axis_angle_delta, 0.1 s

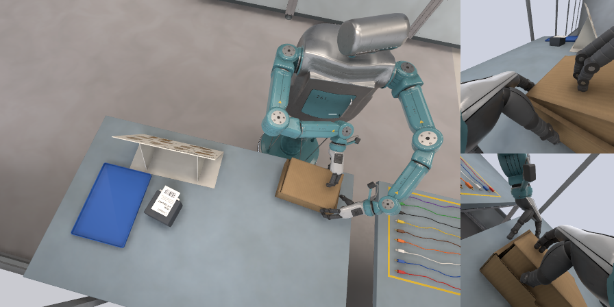R 480 37 974, 23 0 -97, 97 0 23, 61, tips 16 8 124, 21 83 125, 4 84 125. L 586 69 924, -39 -40 -82, -71 71 -1, 96, tips 15 12 123, 21 -105 124, 4 -106 126. Base. Camera 911 -371 2056, -39 -4 -92, -16 99 3

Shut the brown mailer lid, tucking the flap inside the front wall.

right position: -0.4 0.0 -0.9; rotation: -0.01 1.00 0.01 9.6; gripper: 4.4; thumb: -0.1 0.6 0.0; index: 0.0 0.0 0.0; middle: 0.0 0.0 0.1
left position: 0.0 0.0 0.0; thumb: 0.0 -0.1 0.0; index: 0.0 0.0 0.0; middle: 0.0 0.0 0.0
base: 0.0 0.0 0.0
